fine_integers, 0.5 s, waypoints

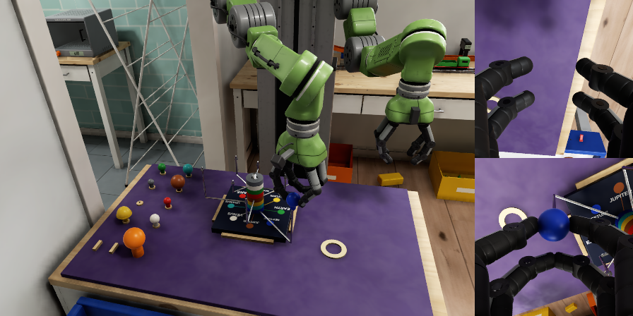R 579 92 938, -2 -3 -100, -41 -91 3, 23, tips 18 -19 145, 18 20 145, -18 5 140, -18 -5 140. L 407 305 951, 0 0 -100, -11 99 0, 38, tips 19 27 146, 18 -27 146, -18 -27 146, -18 27 146. Base. Camera 1203 155 1408, -82 -25 -52, -26 96 -6
57949,9236,93814,30438,-6452,-291,2258,1836,-1907,14501,1842,1952,14524,-1842,471,14009,-1842,-452,14009,40658,30465,95144,1709,-31359,12,3847,1862,2725,14627,1842,-2722,14636,-1842,-2705,14609,-1842,2736,14641,0,0,0

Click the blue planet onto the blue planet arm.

57881,9266,92247,30320,-6429,-404,764,1900,1715,12425,1942,-3055,11032,-1842,-2717,11658,-1842,2674,11667,40641,30409,95161,1707,-31353,3,3814,1862,2668,14621,1842,-2732,14630,-1842,-2636,14601,-1842,2666,14631,1,-3,3
